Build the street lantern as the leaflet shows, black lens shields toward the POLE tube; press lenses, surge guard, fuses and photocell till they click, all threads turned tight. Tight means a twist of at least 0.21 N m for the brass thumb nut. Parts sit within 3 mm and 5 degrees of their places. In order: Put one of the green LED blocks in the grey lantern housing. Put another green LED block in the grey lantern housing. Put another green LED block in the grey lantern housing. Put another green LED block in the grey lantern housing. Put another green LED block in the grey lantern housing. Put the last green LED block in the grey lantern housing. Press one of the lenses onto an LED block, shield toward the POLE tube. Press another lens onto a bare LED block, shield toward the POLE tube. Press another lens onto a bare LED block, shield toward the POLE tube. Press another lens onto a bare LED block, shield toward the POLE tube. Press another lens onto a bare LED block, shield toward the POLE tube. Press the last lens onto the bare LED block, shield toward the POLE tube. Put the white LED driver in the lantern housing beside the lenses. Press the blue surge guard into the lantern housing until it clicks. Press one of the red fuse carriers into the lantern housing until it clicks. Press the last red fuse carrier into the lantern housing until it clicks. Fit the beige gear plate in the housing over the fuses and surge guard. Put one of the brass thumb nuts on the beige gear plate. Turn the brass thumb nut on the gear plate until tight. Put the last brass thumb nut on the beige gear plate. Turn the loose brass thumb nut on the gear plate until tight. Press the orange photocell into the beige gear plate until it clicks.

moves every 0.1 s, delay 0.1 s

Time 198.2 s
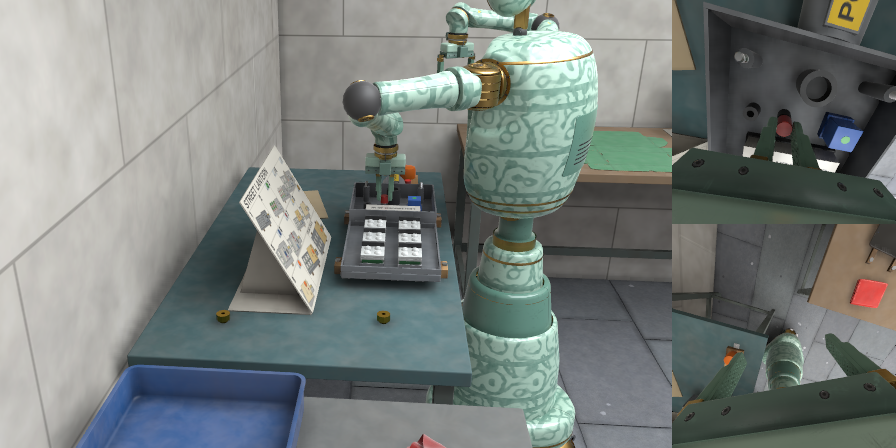C523 R602622871500600500591500542110e673574861 L532677721499600500600501492021e514591658

L500509500
L500506500
L500502500
L500500500
L500498500
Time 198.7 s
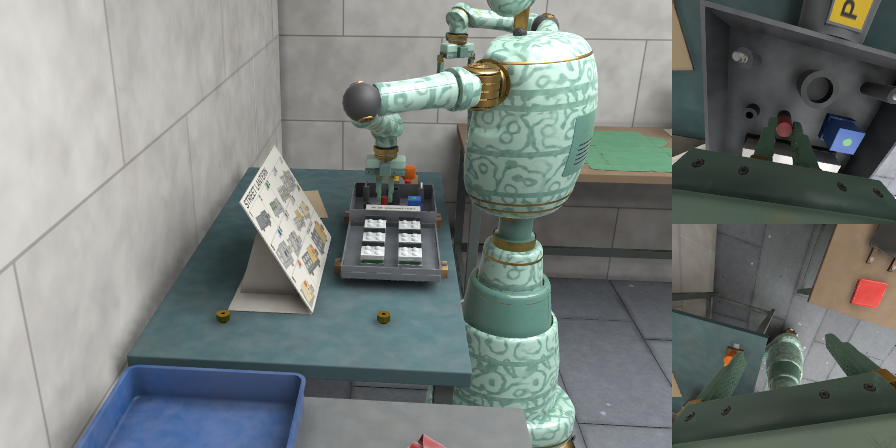C523 R602622871500600500591500542110e673574861 L532677721500600500600500492020e514591658

L500497500
hold
hold
L500497500500500500514
hold
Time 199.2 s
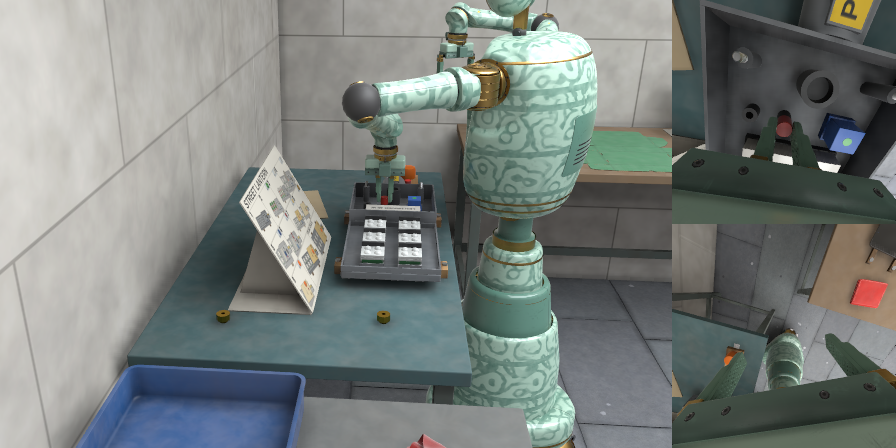C523 R602622871500600500591500542110e673574861 L532677721500600501600500492034e514591658

hold
hold
L501494499
L501482500e501489496
L503473507500503500504e498482503
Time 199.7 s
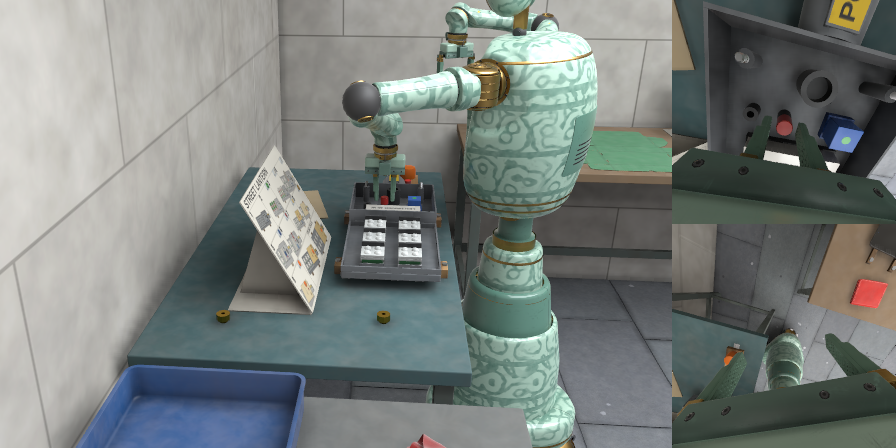C523 R602622871500600500591500542110e673574861 L532675721500600500600500492034e514589657

L507471518500508500500
L511477532500512500500
L514486543500515500500
L517494549500516500500
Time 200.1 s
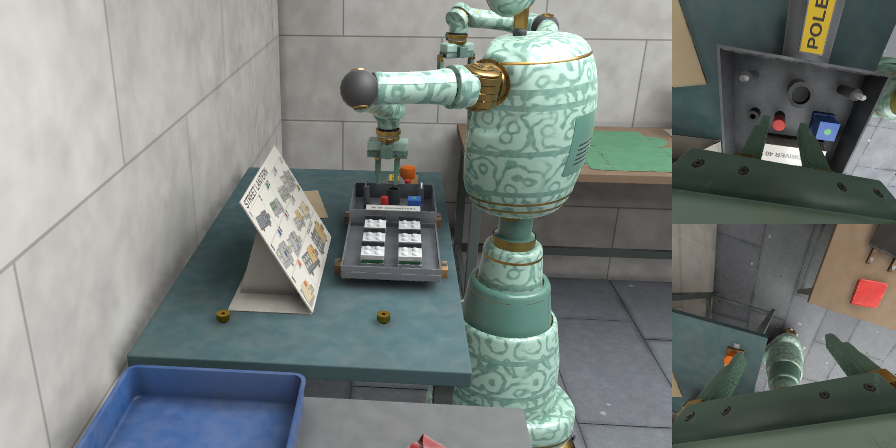C523 R602622871500600500591500542110e673574861 L535664730500600501598500480038e510582670

L518499549500515500500
L518502549500515500500
L518505550500515500500
L518507551500515500500
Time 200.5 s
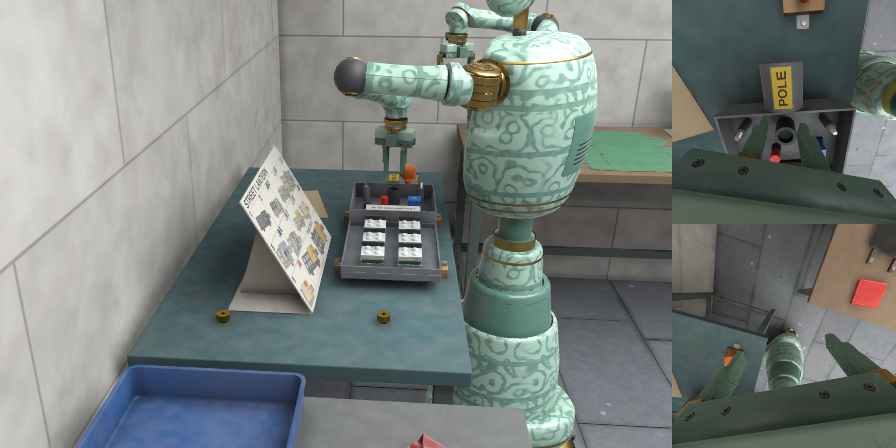C523 R602622871500600500591500542110e673574861 L542664751500600500591500458038e509583696

L518508551501515500500
L518511550501515499500
L517513548501515499500
L516516546501515500500
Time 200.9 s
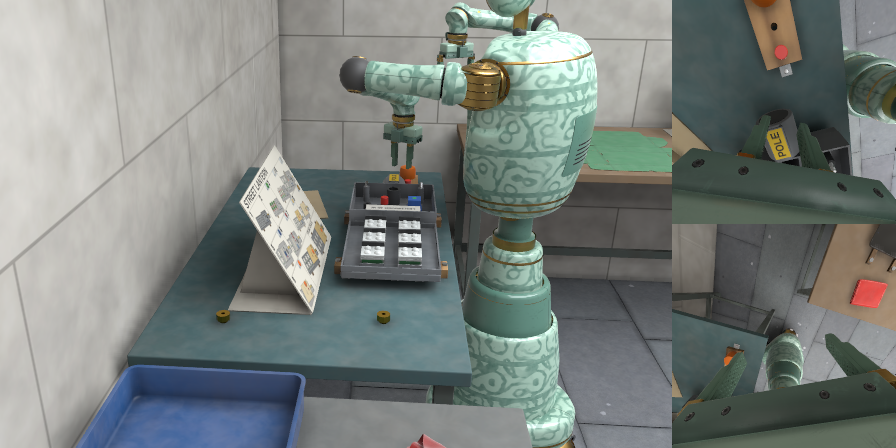C523 R602622871500600500591500542110e673574861 L550668772501600499580499440038e515588717

L514519542501514501500
L511521533501512500500
L507519520501509500500
L503515509501505500500
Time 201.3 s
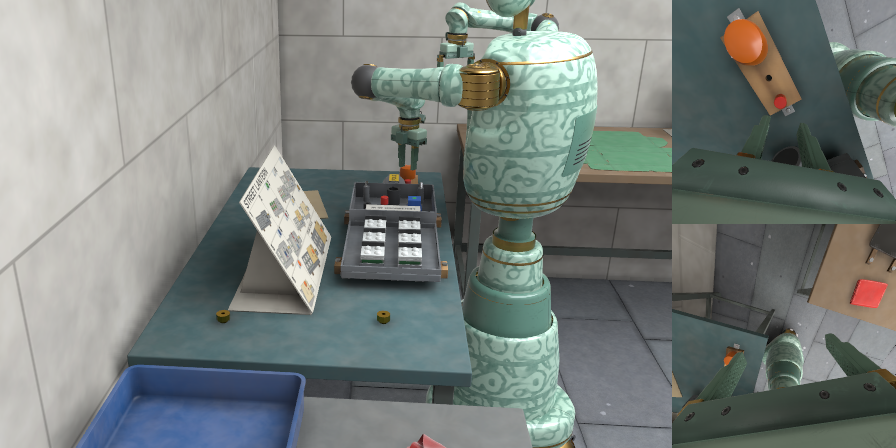C523 R602622871500600500591500542110e673574861 L555675788501600499567499426038e522596730

L500508503
hold
hold
hold
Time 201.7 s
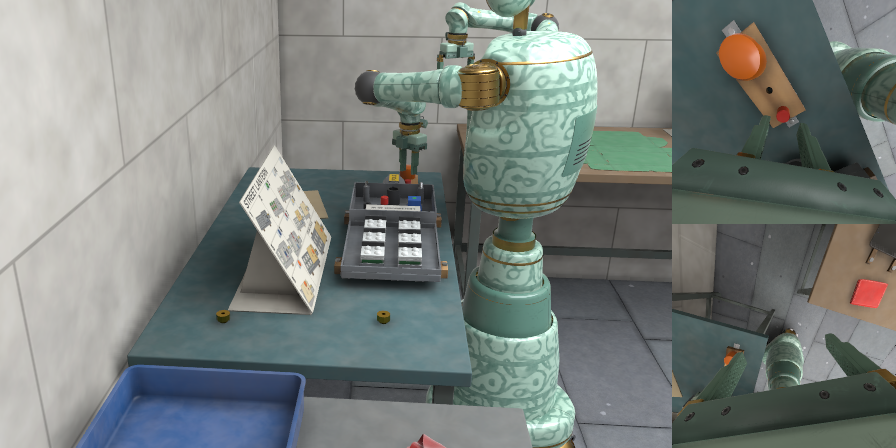C523 R602622871500600500591500542110e673574861 L555678789500600500565500424038e522598730

hold
L500508500
L499517500
L500520500
L499517501
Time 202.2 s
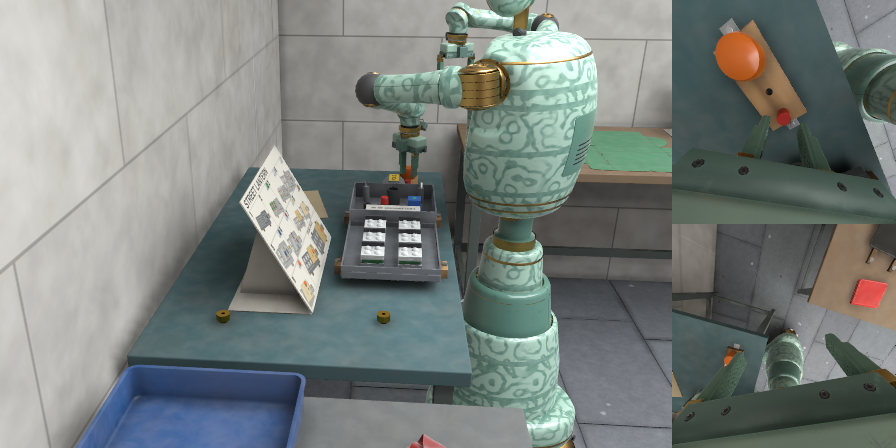C523 R602622871500600500591500542110e673574861 L555683789500600500565500424038e523602730

L500514500
L500510500
L501505499
hold
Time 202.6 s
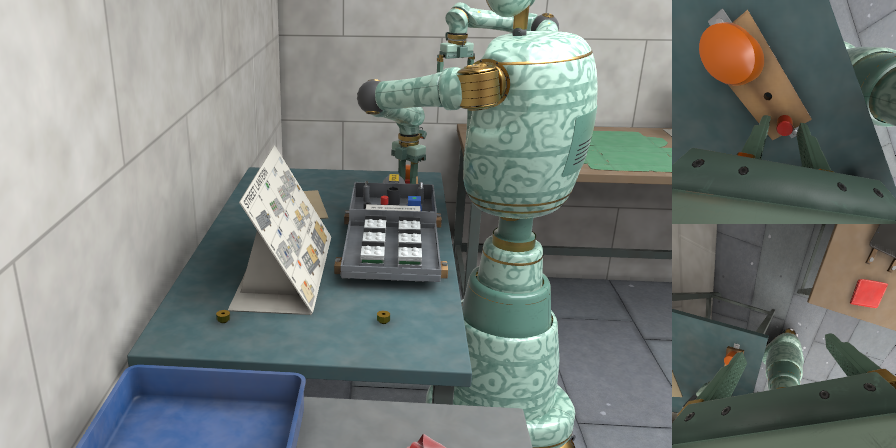C523 R602622871500600500591500542110e673574861 L555688790500600500565500424038e524605731

hold
L499499500500500500462
hold
hold
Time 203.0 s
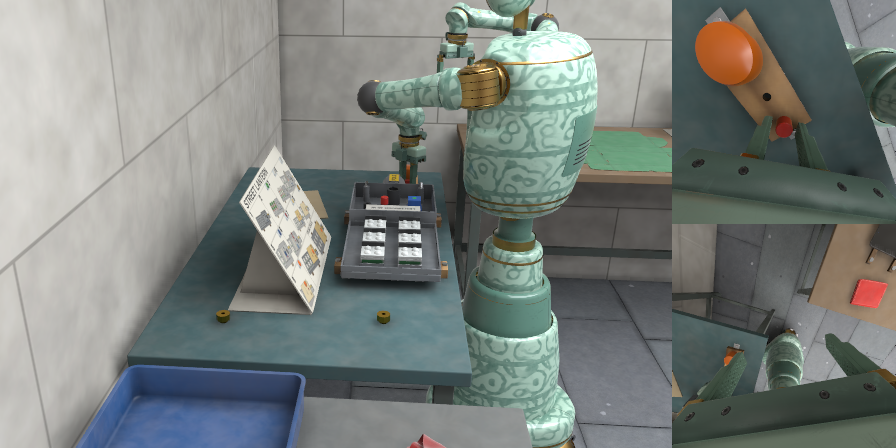C523 R602622871500600500591500542110e673574861 L555688790500600500565500424021e524605731

hold
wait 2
L500486499
L500472499
L499458497
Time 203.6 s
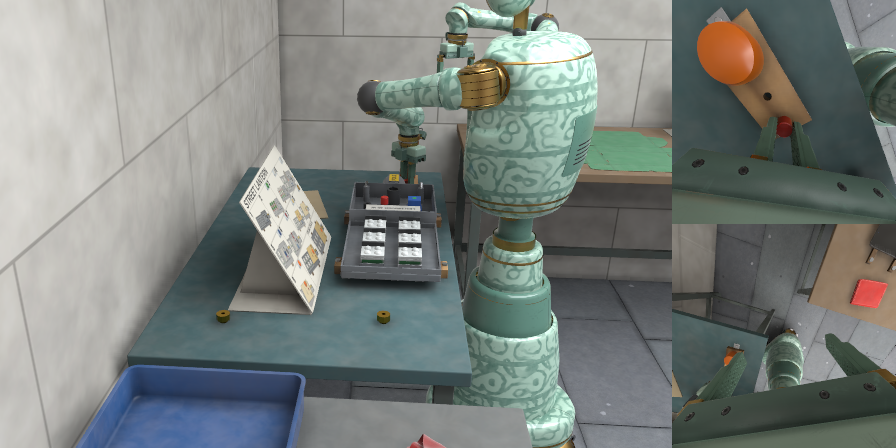C523 R602622871500600500591500542110e673574861 L555685790500600500565500424020e523601730

L497453493
L490457480
L483466466
L478476457500500500500
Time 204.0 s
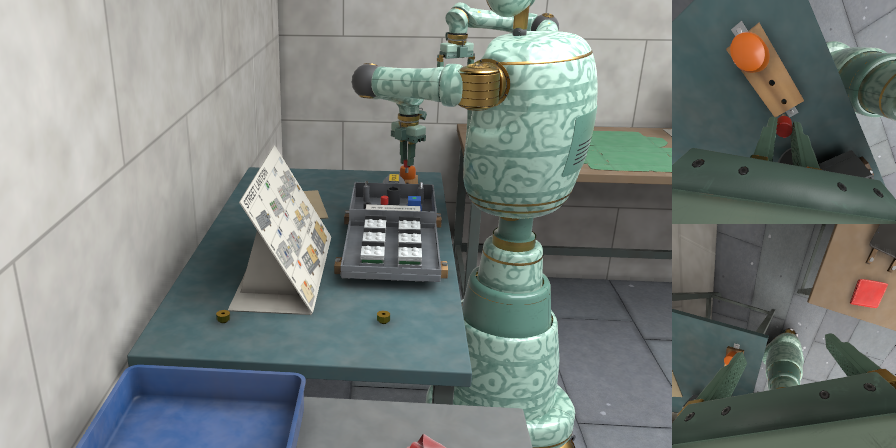C523 R602622871500600500591500542110e673574861 L552667784500600500565500424020e517589722

L476483453
L475489452
L475492451
L475495451
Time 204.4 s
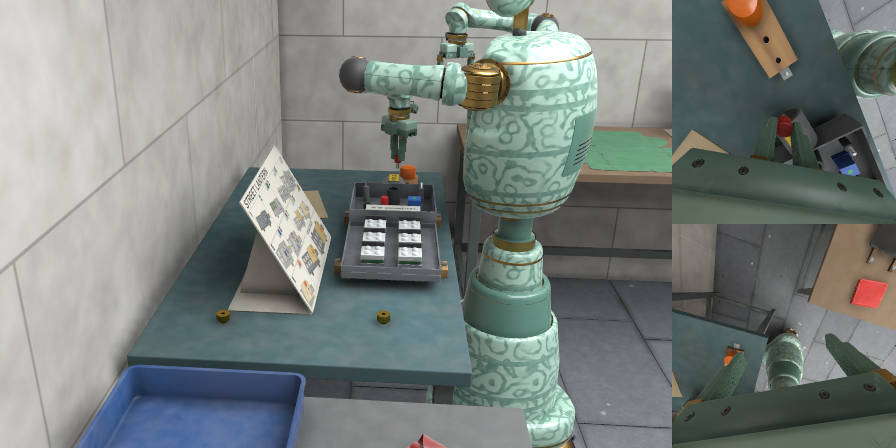C523 R602622871500600500591500542110e673574861 L542661765500600501565501424020e510584700

L475497451
L475499451
L475501451
L475504452
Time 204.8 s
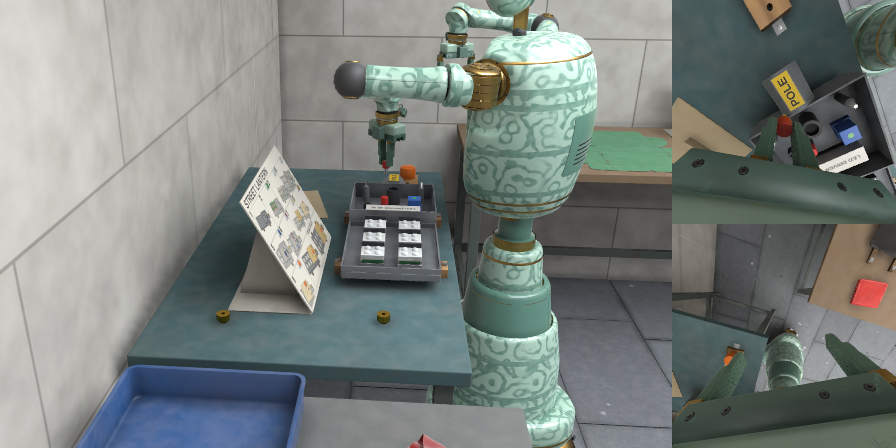C523 R602622871500600500591500542110e673574861 L532660745500600501565501424020e509584677

L475507452
L478513456
L481517462
L488520475
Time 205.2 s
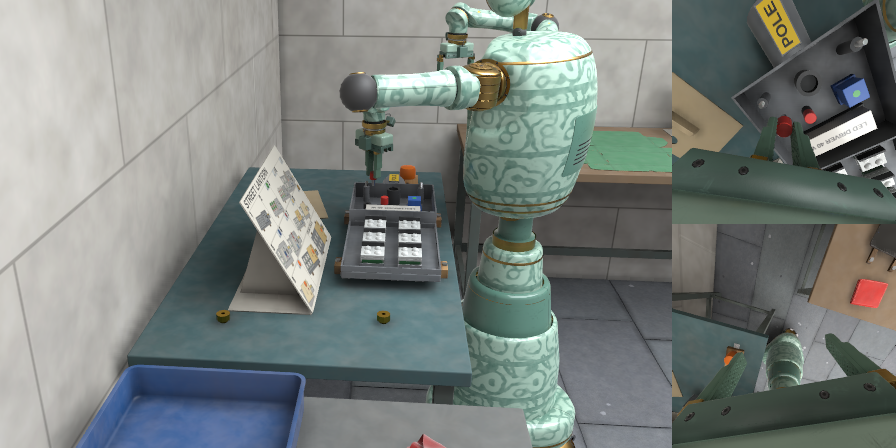C523 R602622871500600500591500542110e673574861 L522664726500600501565500424020e515588656

L495518489
L499512497
hold
hold
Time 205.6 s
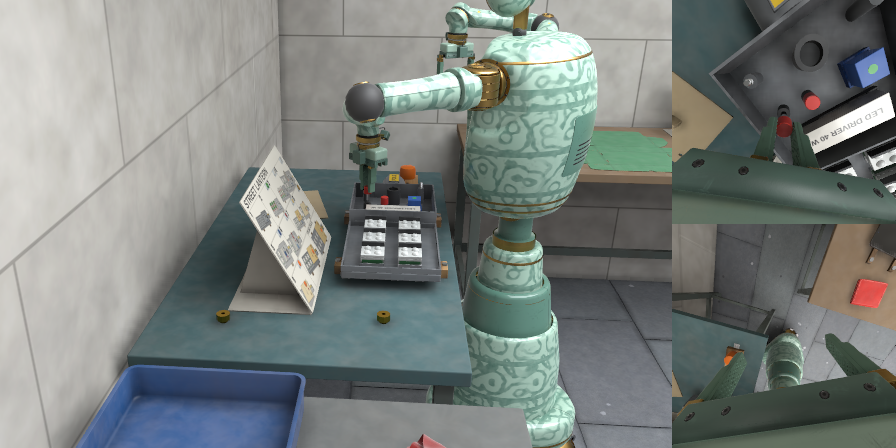C523 R602622871500600500591500542110e673574861 L520670722500600500565500424020e516591654

hold
hold
hold
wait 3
L500502500
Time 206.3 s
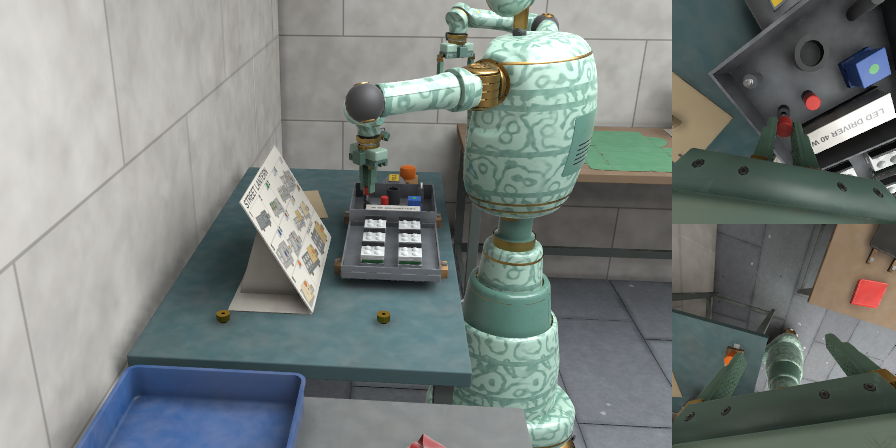C523 R602622871500600500591500542110e673574861 L520670722500600500565500424020e516590654

L500504500
L500505500
L500504500
L500505500
